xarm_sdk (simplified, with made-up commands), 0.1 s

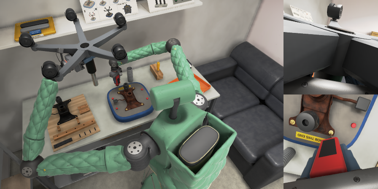R 851 -170 1013, -1 0 -100, -16 99 0, 42. L 535 151 1637, -4 -100 7, -100 4 0, 49. Base. Camera -294 517 2251, 51 -44 -74, -67 -74 -3
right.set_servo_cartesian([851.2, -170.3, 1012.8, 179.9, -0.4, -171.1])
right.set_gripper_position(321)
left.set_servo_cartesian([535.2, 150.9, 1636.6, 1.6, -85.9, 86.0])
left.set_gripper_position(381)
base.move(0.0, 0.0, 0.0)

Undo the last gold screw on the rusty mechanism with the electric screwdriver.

right.set_servo_cartesian([849.2, -172.8, 1025.1, 180.1, -0.2, -181.2])
right.set_gripper_position(245)
left.set_servo_cartesian([533.2, 150.8, 1641.8, -0.8, -86.0, 88.4])
left.set_gripper_position(306)
base.move(0.0, -0.1, 0.0)
